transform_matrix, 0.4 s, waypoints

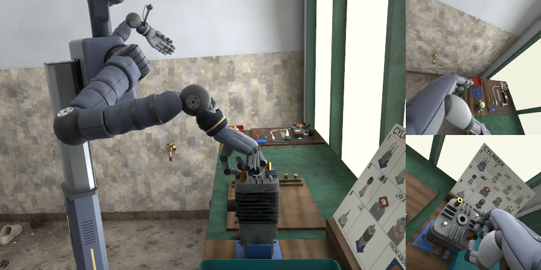R 182 -669 246, -1 0 -100, 80 -60 -1, 9, tips 18 30 106, 18 65 108, 6 43 74, -10 40 65, -22 40 58. L 479 371 555, 64 -54 -54, -44 -84 32, 96, tips 15 12 123, 21 -106 124, 4 -106 125, -13 -107 122, -28 -104 102. Base. Camera -273 -1347 576, 45 86 -26, 88 -48 -7
right matrix: 0.605 0.796 -0.011 0.182 0.796 -0.605 0.000 -0.669 -0.007 -0.009 -1.000 0.246; gripper: 0.009; thumb: 0.018 0.030 0.106; index: 0.018 0.065 0.108; middle: 0.006 0.043 0.074; ring: -0.010 0.040 0.065; little: -0.022 0.040 0.058
left matrix: 0.629 -0.443 0.639 0.479 -0.038 -0.838 -0.544 0.371 0.777 0.317 -0.544 0.555; gripper: 0.096; thumb: 0.015 0.012 0.123; index: 0.021 -0.106 0.124; middle: 0.004 -0.106 0.125; ring: -0.013 -0.107 0.122; little: -0.028 -0.104 0.102
base: 0.000 0.000 0.000

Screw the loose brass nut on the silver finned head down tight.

right matrix: -0.160 0.987 -0.003 0.185 0.987 0.160 -0.004 -0.668 -0.003 -0.003 -1.000 0.246; index: 0.018 0.064 0.108; ring: -0.010 0.041 0.065; little: -0.022 0.040 0.059
